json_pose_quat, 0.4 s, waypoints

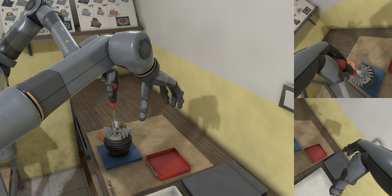R 515 -335 418, 0 1 -100, 94 35 0, 96, tips 17 -13 122, 29 106 123, 6 107 125, -18 107 121. L 489 -17 354, 0 0 -100, -56 -83 0, 26, tips 17 -26 123, 25 -68 124, 6 -69 124, -14 -43 57. Base. Camera 223 -862 738, 40 81 -43, 89 -45 -2
{"right": {"position": [0.515, -0.335, 0.418], "rotation": [0.001, -0.569, -0.822, -0.002], "gripper": 0.096, "thumb": [0.017, -0.013, 0.122], "index": [0.029, 0.106, 0.123], "middle": [0.006, 0.107, 0.125], "ring": [-0.018, 0.107, 0.121]}, "left": {"position": [0.489, -0.017, 0.354], "rotation": [0.002, 0.955, -0.295, 0.000], "gripper": 0.026, "thumb": [0.017, -0.026, 0.123], "index": [0.025, -0.068, 0.124], "middle": [0.006, -0.069, 0.124], "ring": [-0.014, -0.043, 0.057]}, "base": [0.000, 0.000, 0.000]}

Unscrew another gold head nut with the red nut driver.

{"right": {"rotation": [0.001, -0.569, -0.822, -0.003], "index": [0.029, 0.106, 0.124]}, "left": {"position": [0.489, -0.017, 0.355], "rotation": [-0.001, 0.967, -0.256, 0.000], "gripper": 0.032, "thumb": [0.017, -0.022, 0.123], "index": [0.026, -0.072, 0.125], "middle": [0.006, -0.072, 0.124], "ring": [-0.013, -0.042, 0.057]}}
